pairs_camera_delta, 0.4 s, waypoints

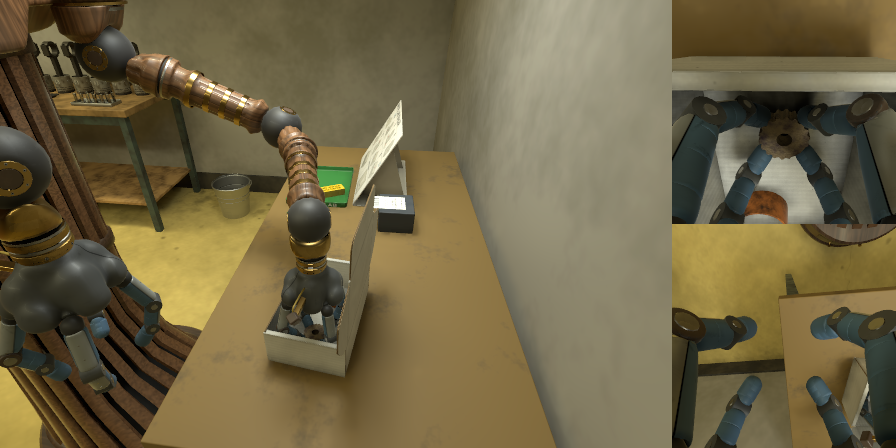R -329 180 515, 1 84 55, 84 -30 45, 80, tips 0 -50 179, 49 0 178, 0 50 179, -49 0 179. L -45 237 800, 1 87 50, -86 26 -43, 44, tips 0 32 177, 32 0 177, 0 -31 177, -32 0 177. Base. Camera 659, -1 -84 -55

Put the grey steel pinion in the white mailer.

R: position x=+0 y=-1 z=+1 rotation rx=+0.0 ry=+0.0 rz=+0.0 grip=-1 thumb thumb_x=+0 thumb_y=+0 thumb_z=+0 index index_x=+0 index_y=+0 index_z=+0 middle middle_x=+0 middle_y=+0 middle_z=+0 ring ring_x=+0 ring_y=+0 ring_z=+0 | L: position x=+0 y=-1 z=+0 rotation rx=+0.1 ry=-0.8 rz=-0.1 grip=+7 thumb thumb_x=+0 thumb_y=+4 thumb_z=+0 index index_x=+4 index_y=+0 index_z=+1 middle middle_x=+0 middle_y=-4 middle_z=+0 ring ring_x=-4 ring_y=+0 ring_z=+0 | base forward=+0 left=+0 turn_left=+0.0
